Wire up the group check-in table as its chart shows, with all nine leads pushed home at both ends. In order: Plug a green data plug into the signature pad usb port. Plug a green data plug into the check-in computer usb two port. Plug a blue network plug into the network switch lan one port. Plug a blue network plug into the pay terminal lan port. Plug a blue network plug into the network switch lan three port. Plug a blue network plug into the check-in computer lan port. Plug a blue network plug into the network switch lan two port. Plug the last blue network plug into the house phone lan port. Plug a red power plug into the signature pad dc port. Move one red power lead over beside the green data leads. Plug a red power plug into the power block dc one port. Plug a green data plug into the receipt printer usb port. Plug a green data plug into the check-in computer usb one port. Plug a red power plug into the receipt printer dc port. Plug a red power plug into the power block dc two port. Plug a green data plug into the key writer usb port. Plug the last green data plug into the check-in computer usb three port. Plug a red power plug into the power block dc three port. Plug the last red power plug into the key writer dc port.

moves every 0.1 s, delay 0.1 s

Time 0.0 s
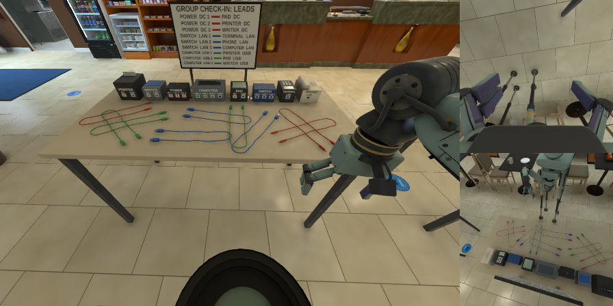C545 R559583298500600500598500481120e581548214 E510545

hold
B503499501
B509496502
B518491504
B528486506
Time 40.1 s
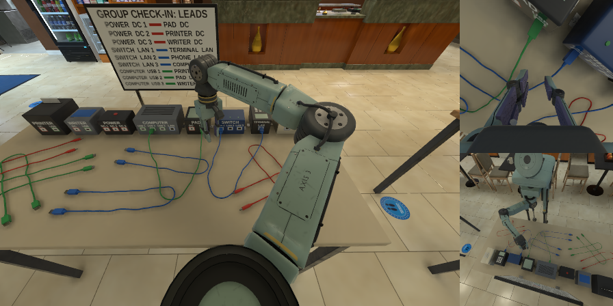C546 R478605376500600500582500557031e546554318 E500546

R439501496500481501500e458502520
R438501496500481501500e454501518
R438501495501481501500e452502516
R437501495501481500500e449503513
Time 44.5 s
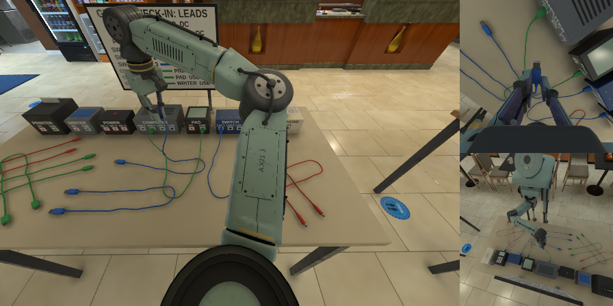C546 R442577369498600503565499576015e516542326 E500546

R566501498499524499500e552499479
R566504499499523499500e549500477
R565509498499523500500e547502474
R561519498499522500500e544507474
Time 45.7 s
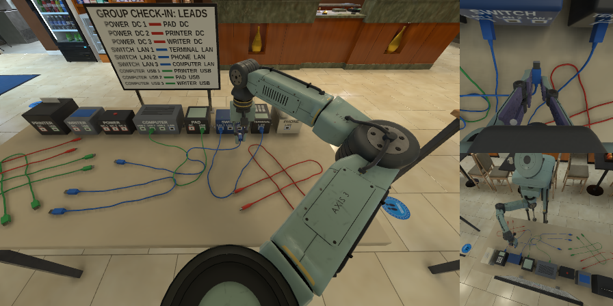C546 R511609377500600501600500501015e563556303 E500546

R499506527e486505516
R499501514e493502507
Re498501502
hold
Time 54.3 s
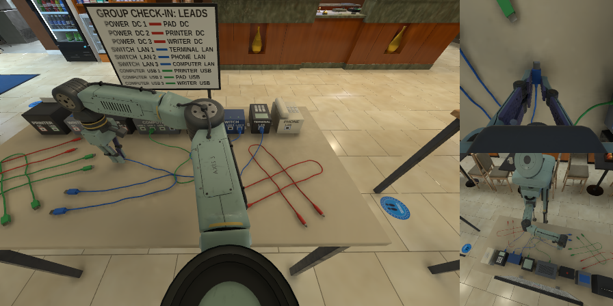C546 R396611354498600501517500598015e485559332 E500546

R537486518499538500500e531489500
R541495520499543500500e533492500
R541500519500543500500e533493499
R542501520500544500500e533493497
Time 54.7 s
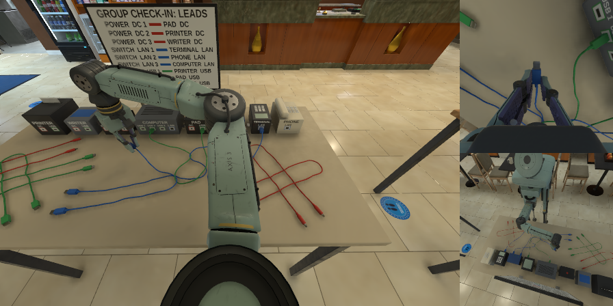C546 R411603361497600502566500575015e498554332 E500546

R542501522500544500500e530494496
R539504524499541500500e526497496
R529512530499530499500e513504499
R518519536500519499500e499510503
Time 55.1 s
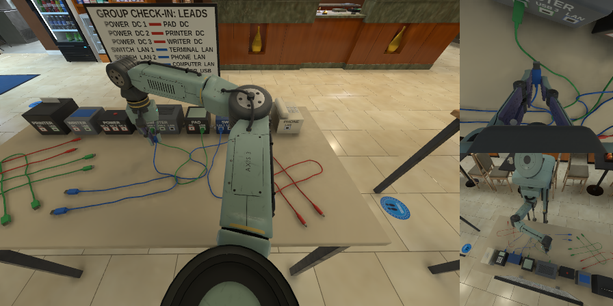C546 R431605372499600502599501512015e512552330 E500546

R507517532500508500500e491510504
R501509524501502500500
R500503513
R499501504
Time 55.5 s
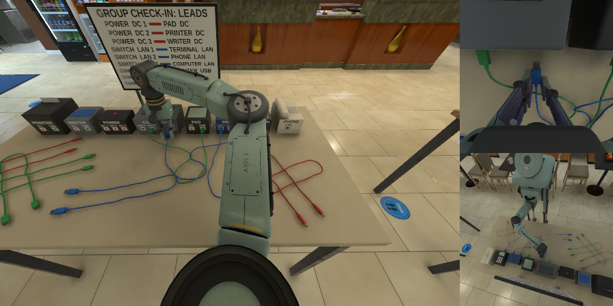C546 R434611384500600502600500500015e508556332 E500546

hold
hold
hold
R499500502
R500500504
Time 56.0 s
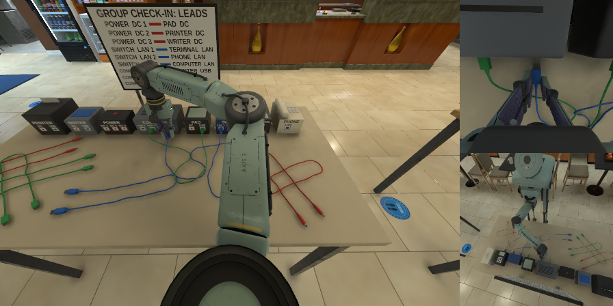C546 R434611385500600503600500501015e508556332 E500546

R500500505
R500500505
R500500505
R500500505
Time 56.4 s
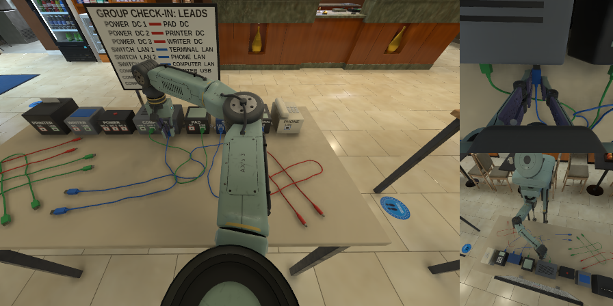C546 R434611387500600502600500501015e507556332 E500546

R499500506
R500499506
R500499506
R500499507
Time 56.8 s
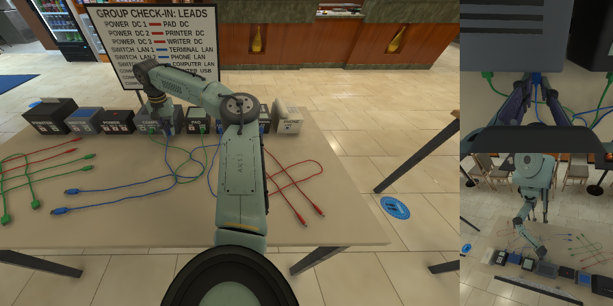C546 R434611389500600502600500501015e505557332 E500546

R500499507
R500500507
R500500509
R500500510
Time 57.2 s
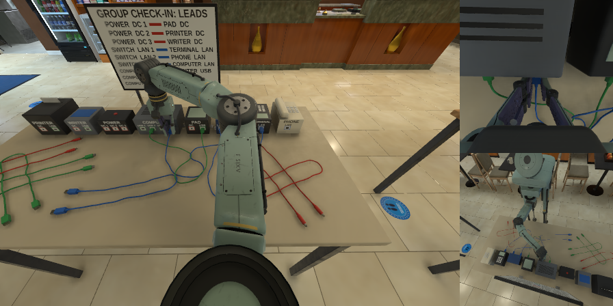C546 R434611391500600501600500501015e503557333 E500546

hold
hold
R500500503
R500500501
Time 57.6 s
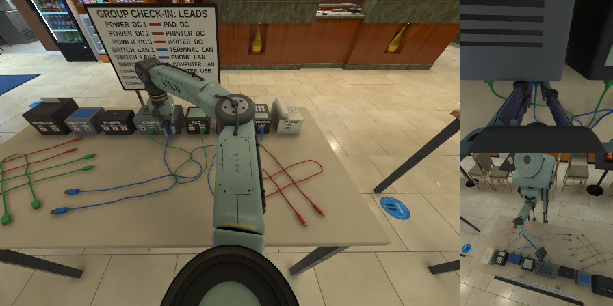C546 R434611392500600501600500501015e503558333 E500546

hold
hold
R500500501501500500516
hold
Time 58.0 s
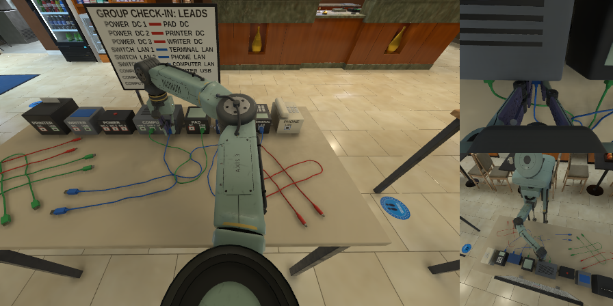C546 R434611391500600502600500501015e503557333 E500546

hold
hold
hold
hold
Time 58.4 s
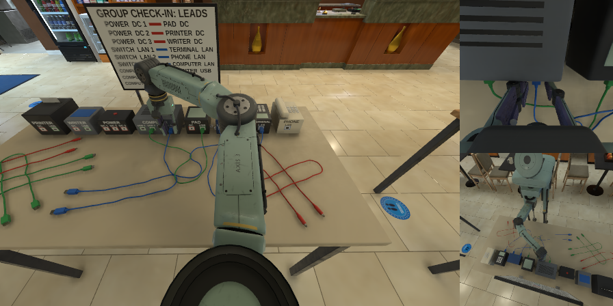C546 R434611392500600503600500501031e504557333 E500546

R500495496
R500483485498500500500
R496477472497497500500e508486496
R487485457498488500500e510487496
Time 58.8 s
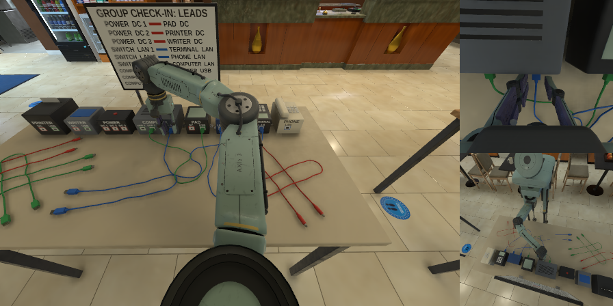C546 R434608388500600502600500501031e505556332 E500546

R476496449499480500500e505491497
R466500447500472500500
R461501449500468500500
R459502450499467500500
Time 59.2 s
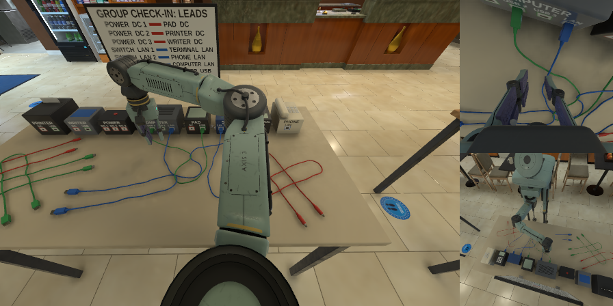C546 R422604365500600501594500535031e504552331 E500546

R459502451499467499500e472502501
R459502450499467499500e468499499
R459502449499466500500e466503499
R459502449500466500500e464503497
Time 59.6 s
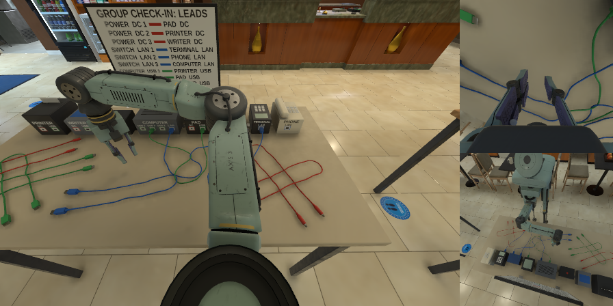C546 R406604346500600500570499572031e495552331 E500546

R460502451500468500500e462503495
R460501451499468500500e460505493
R460501451499468500500e459505490
R462502454500469501500e460504488
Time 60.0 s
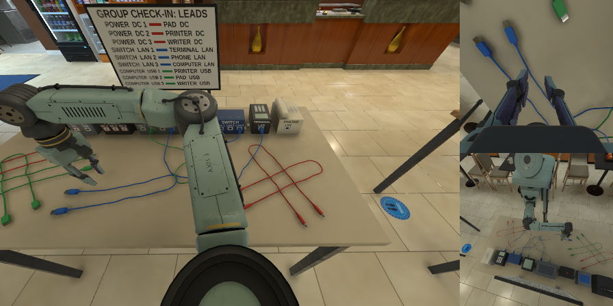C546 R386605322501600500519500598031e472555328 E500546

R468502461500474501500e466503488
R476501470500480500500
R484500481500487500500
R493500491500494501500
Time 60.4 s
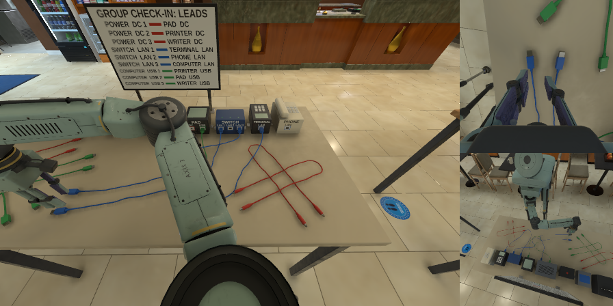C546 R373606306501600500483500599031e459556323 E500546

hold
hold
hold
R500515500
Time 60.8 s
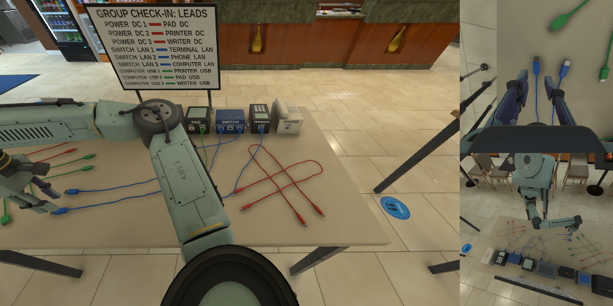C546 R372606305500600501480499598031e459556323 E500546

R499528500
R499529500e500512503
R500521500
R500511500
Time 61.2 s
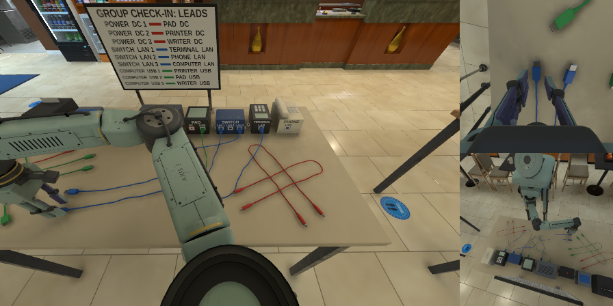C546 R372615305500600500480500598031e459560324 E500546

hold
R500500500
R500500500500500500469
hold
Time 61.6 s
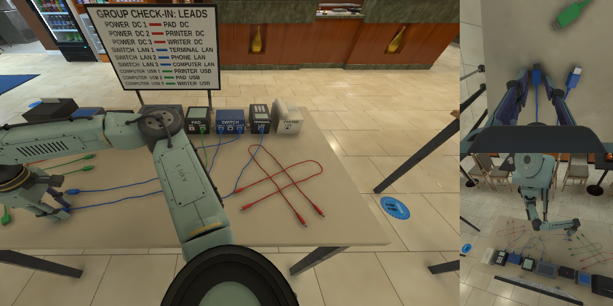C546 R371618305500600500480499598031e460562325 E500546

hold
hold
hold
hold
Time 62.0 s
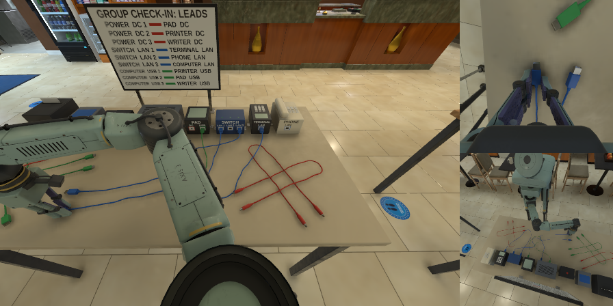C546 R371618305500600500480500598016e459562325 E500546

hold
hold
hold
hold
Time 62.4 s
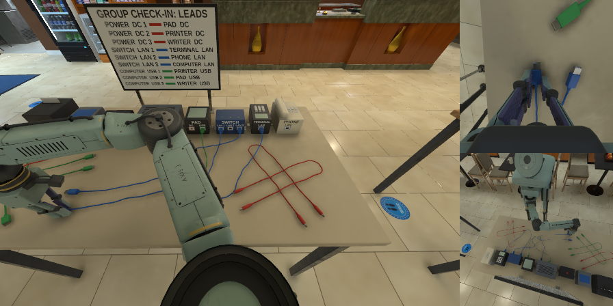C546 R371618305500600500480500598015e459562325 E500546

R500483500499500501500
R501465500499501502500
R503450501500501502500e505475496
R505442503500502501500e506470494
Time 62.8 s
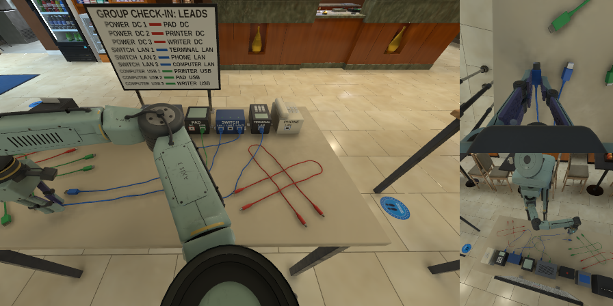C546 R372608305498600500481500598015e460559325 E500546

R513439507500506500500e510470495
R523442511500509499500e517471497
R529445514499511499500e523472498
R533450516499513500500e528475499
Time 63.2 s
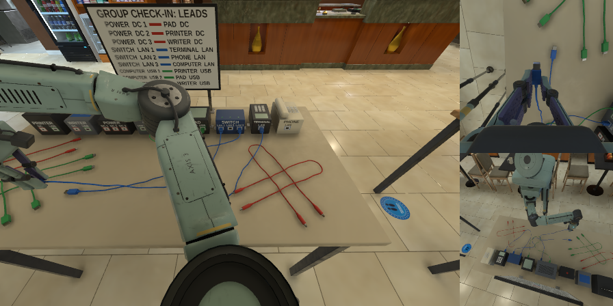C546 R379581309497600500491500600015e466546323 E500546

R542461520500516500500e537480503
R551473525500520499500e546485505
R555487527500522499500e552492506
R556497528499522499500e555497505
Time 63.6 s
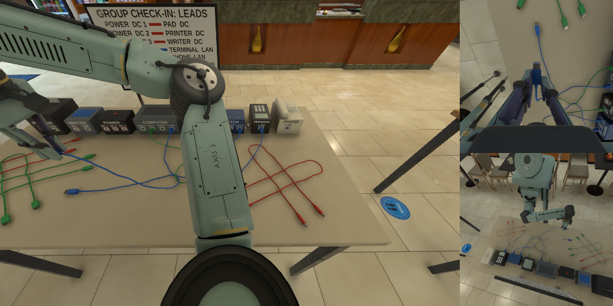C546 R399566318496600501517500598015e482536324 E500546

R559500530499523499500
R559500529500524499500
R559501529500524499500e556501494
R559502529499523499500e555501490
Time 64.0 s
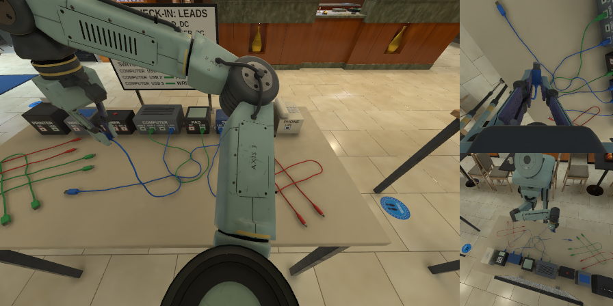C546 R425565330497600502551500586015e507536324 E500546

R559501529499523499500
R560502529500524499500
R557507528500522499500e544507485
R556514528500522499500e542508483
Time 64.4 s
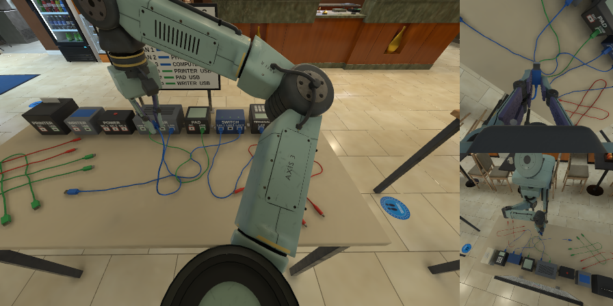C546 R454567344498600502580501560015e535538317 E500546

R553524526500521499500e539513484
R548533523500519500500e536518486
R545539523500518500500e533521486
R545541522500518499500e530521486
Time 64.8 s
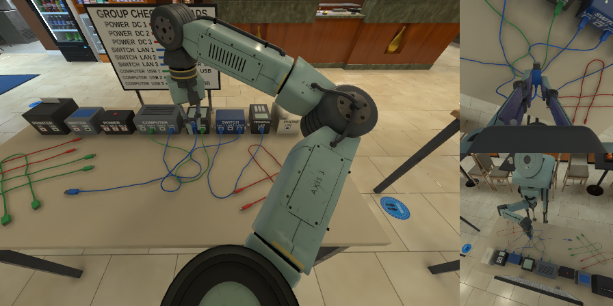C546 R476580354499600502594501533015e551546310 E500546

R545542522500518499500e528521485
R543541523501517500500
R538541527501515500500
R532540533500512500500
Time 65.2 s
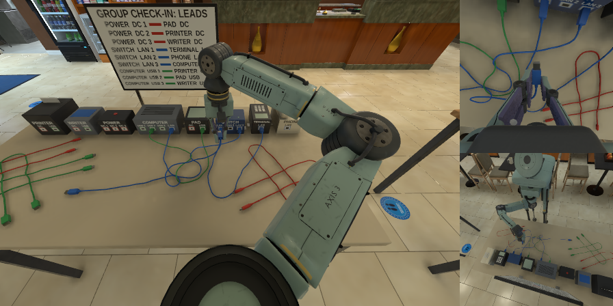C546 R495599365499600502600501508015e562556305 E500546

R520534538500508499500e496516509
R507525540501503499500e487509515
R501514534
R499506526
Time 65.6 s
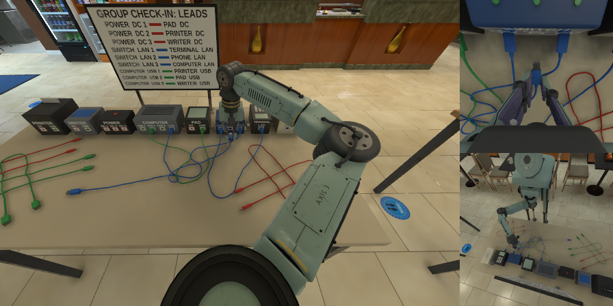C546 R501611381500600501600500500015e558562311 E500546

R498501514
hold
hold
hold
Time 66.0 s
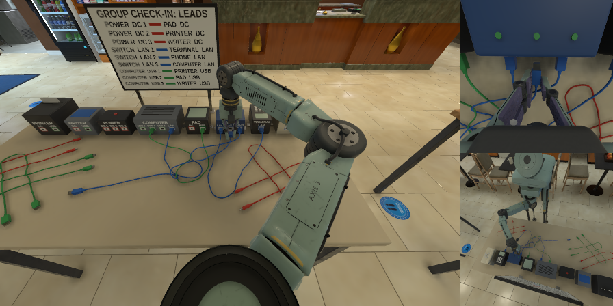C546 R500611384500600502600500501015e556563313 E500546

hold
R500500502
R500500504
R499500505
R499500505
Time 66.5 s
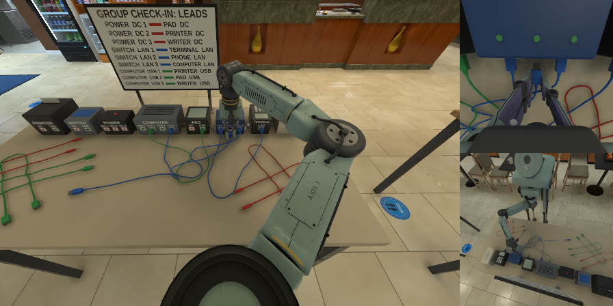C546 R500611385500600502600500501015e555563313 E500546

R500500505
R501500504
R500500504
R500499505
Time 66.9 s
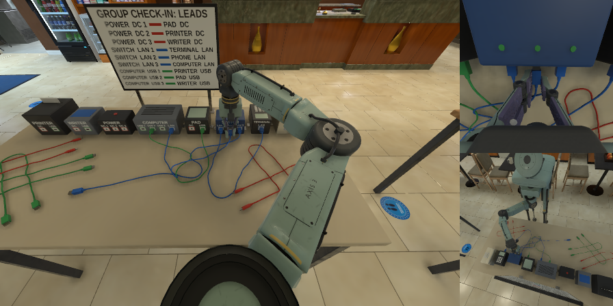C546 R500611387500600502600500501015e554563314 E500546

R500500505
R500500505
R500499506
R500500507
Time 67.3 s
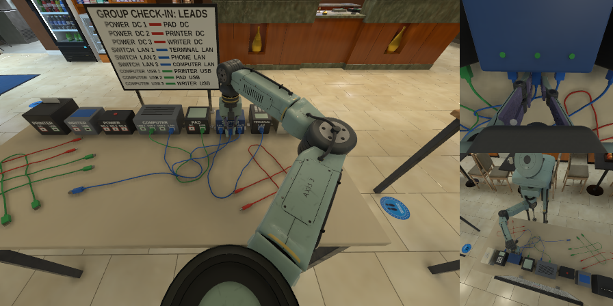C546 R500611389500600502600500501015e552563315 E500546

R500500506
R500500507
R500500509
R500500509
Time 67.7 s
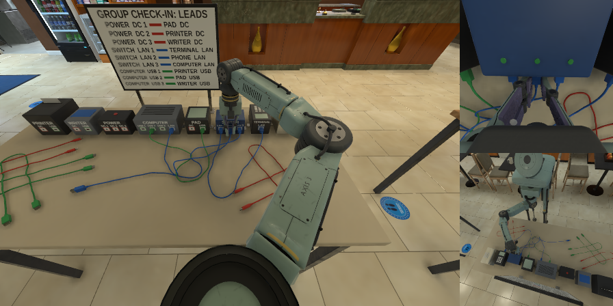C546 R500611391500600501600500501015e551563317 E500546

hold
hold
R500500503
R500500501
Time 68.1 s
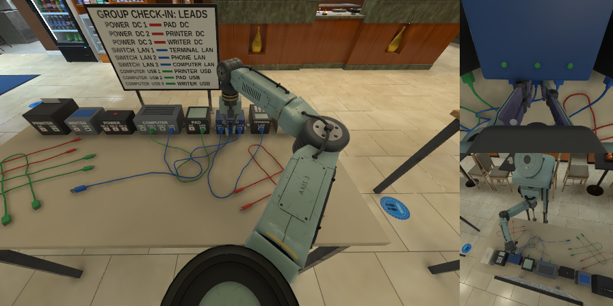C546 R500611392500600501600500501015e550563317 E500546

Re503498497
R500500501
hold
hold
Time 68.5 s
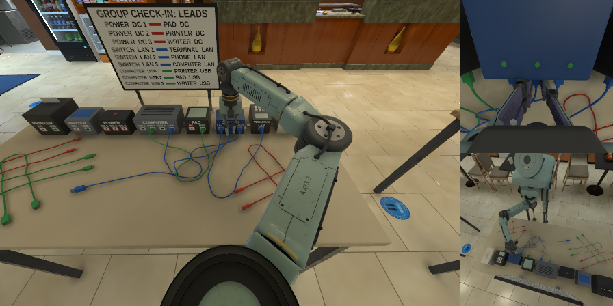C546 R500611391500600502600500501015e551563317 E500546

R500500501501500500516
hold
hold
hold
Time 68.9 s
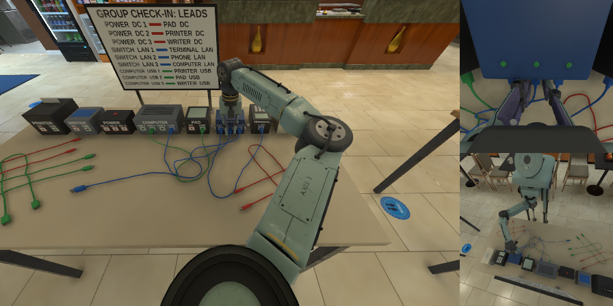C546 R500611391500600502600500501031e551563316 E500546

R500500500
hold
R500495496
R500484486498500500500
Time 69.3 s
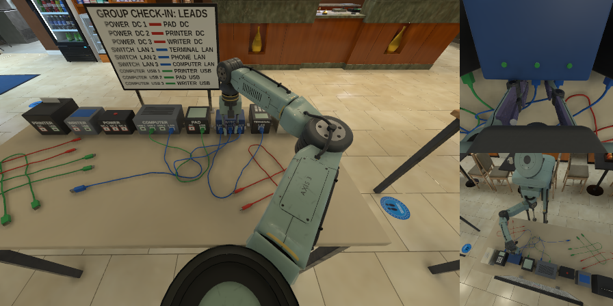C546 R500611391500600503600500501031e551563316 E500546

R495478475497497500500e507488492
R480485465498491500500e507489492
R464494461499485500500e502495497
R452499467499479500500e492501506
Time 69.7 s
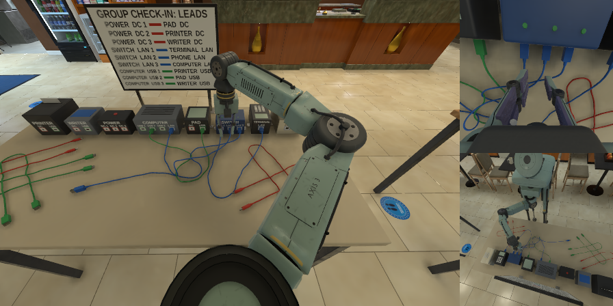C546 R492604377500600500599500514031e554558313 E500546

R445500472499476500500e481500514
R442502474499475500500e474500518
R441502474500474501500e472501518
R443501475500475501500e469501518
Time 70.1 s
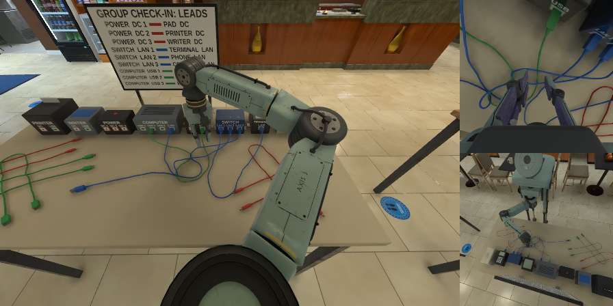C546 R470604367501600500589499545031e547558318 E500546

R443501474499475500500e465501518
R444501474499476500500e462501517
R442501474500476501500e459501516
R442501474500475501500e457500514
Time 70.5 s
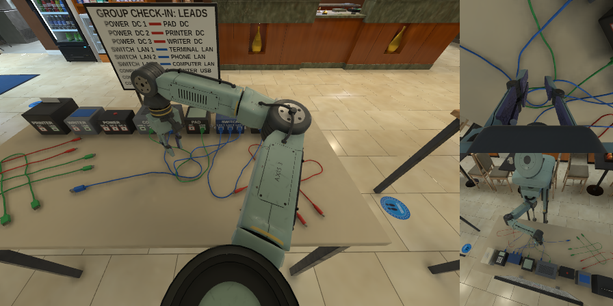C546 R441604354500600500562500578031e526558328 E500546

R444501475500475500500e453501512
R443501474500475500500e451501509
R443501474500475501500e450501506
R442501474500475501500e447502503
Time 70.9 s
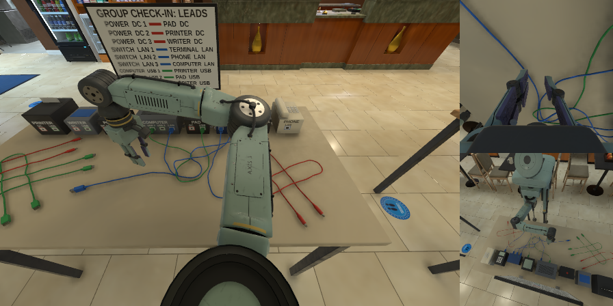C546 R419605344501600500532500595031e510558332 E500546

R443501475500476501500e446503500
R442501474500475501500e445503496
R446501476500476501500e447501492
R447501476500477501500e448500488
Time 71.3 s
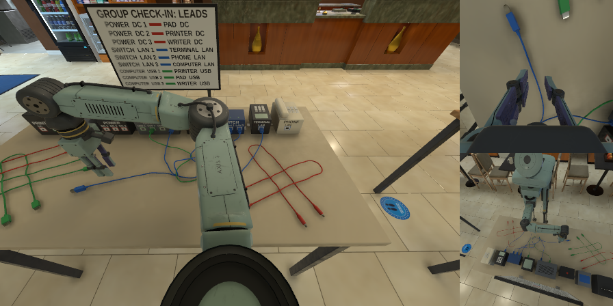C546 R394606333500600500495500600031e486559332 E500546

R455501480501481501500
R466501484501485501500
R479500491500491501500
R490500497500496501500
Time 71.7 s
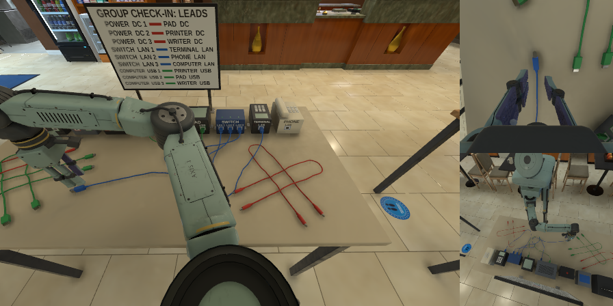C546 R375606325500600500467501594031e464560326 E500546

R498500500
hold
hold
R501500499506499502487
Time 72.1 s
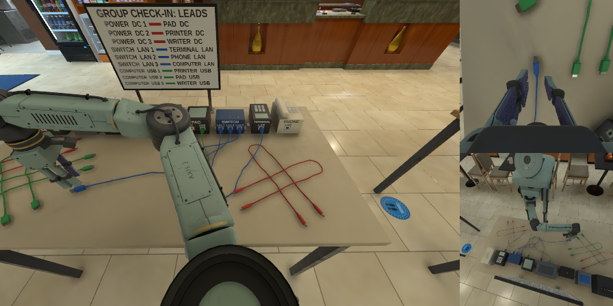C546 R374606325500600500467500594031e463560326 E500546

R501500497512498505500
R502503495514498506500
R502508496515498506500e513491503
R502511496516498506500
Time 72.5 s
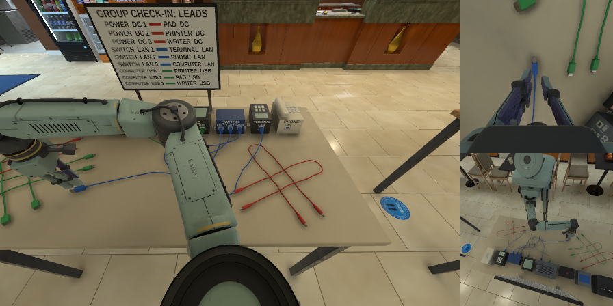C546 R375607323493598517465481592018e467558327 E500546

R502510496515498506500
R501509495514498506500
R502509496513499506500
R501510497509499504500
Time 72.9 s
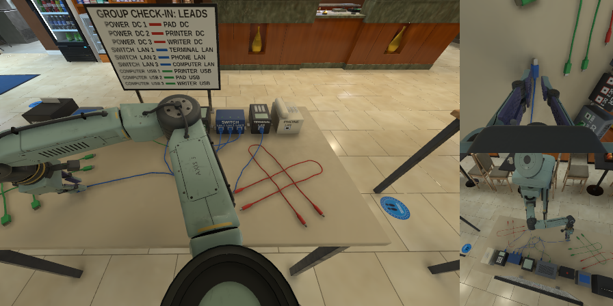C546 R376612322483591539465458584018e471556328 E500546

R501512498506499502500
R500508499
hold
hold
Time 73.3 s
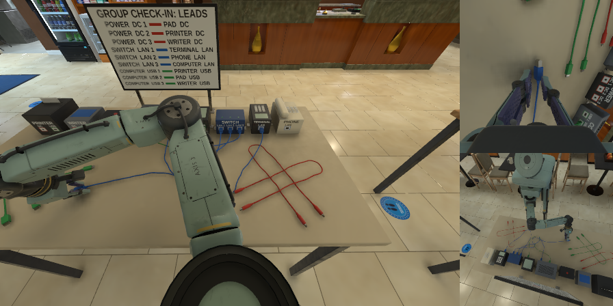C546 R376615321481587546466450580018e471556328 E500546

R500500500
R500502500
R500505500e500500500
R500506500e500500500
R500503500
